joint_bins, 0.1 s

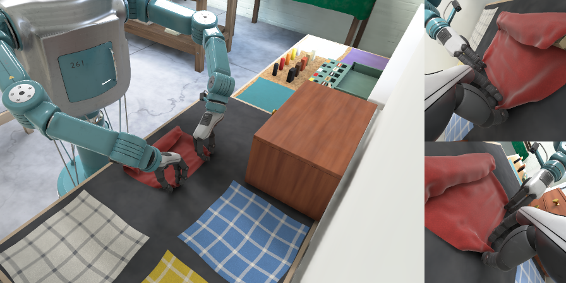R joints 87 12 -78 39 109 -61 -88, 673 -66 17, 28 5 -96, -13 99 1, 21, tips 15 28 124, 21 64 126, 4 64 125. L joints 96 26 -101 66 113 -39 -60, 652 96 17, 27 3 -96, -13 99 -1, 18, tips 15 -30 124, 21 -63 125, 4 -64 125. Torso joints 215. Base. Camera 1104 -426 687, -48 57 -67, 73 68 6

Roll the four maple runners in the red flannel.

128 127 128 127 128 128 128 38 128 129 128 128 126 128 128 127 128 128 128 128 128 128 128 128 28 128 127 128 128 129 128 128 129 128 128 128 128 128
